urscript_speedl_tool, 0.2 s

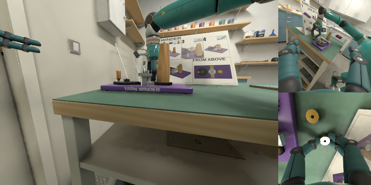R 60 24 422, 1 100 0, 2 0 100, 18, tips 0 -19 145, 12 16 146, -12 17 147. L -301 -113 238, 95 7 29, 30 -33 -90, 126, tips 0 75 145, 12 -74 147, -12 -74 147. Base. Camera 43, 0 18 98, 100 0 0

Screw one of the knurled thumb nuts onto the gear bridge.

speedl(in_tool([-0.001, -0.005, -0.039, 0.00, 0.00, 0.00]), a=5) # right
rq_move(248) # right
set_thumb([0.000, 0.000, 0.000]) # right
set_index([0.000, 0.000, 0.000]) # right
set_middle([0.000, 0.000, 0.000]) # right
speedl(in_tool([0.000, 0.000, 0.000, 0.00, 0.00, 0.00]), a=5) # left
rq_move(0) # left
set_thumb([0.000, 0.000, 0.000]) # left
set_index([0.000, 0.000, 0.000]) # left
set_middle([0.000, 0.000, 0.000]) # left
set_base([0.000, 0.000, 0.00])
